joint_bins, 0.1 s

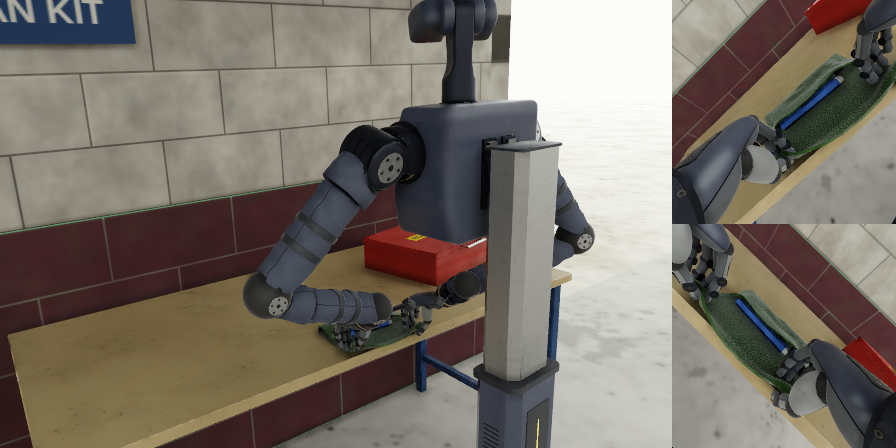R joints -19 34 -55 112 -52 -49 78, 280 -93 17, 27 5 -96, 94 20 28, 22, tips 15 29 125, 21 65 125, 4 67 125, -12 65 122, -28 67 109. L joints 17 43 -95 115 -39 -67 96, 295 102 25, 23 -5 -97, -94 23 -23, 0, tips 17 -45 123, 24 -56 126, 4 -54 124, -12 -50 122, -28 -51 109. Torso joints 872. Base. Camera -714 912 697, 77 -58 -25, -61 -79 -4

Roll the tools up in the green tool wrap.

130 128 128 130 135 126 123 42 128 126 129 128 128 128 128 127 128 128 128 128 128 128 128 128 128 128 128 128 128 128 1 128 128 128 128 128 128 128 128 128 128 128 128 128 128 128 128 128 128 128
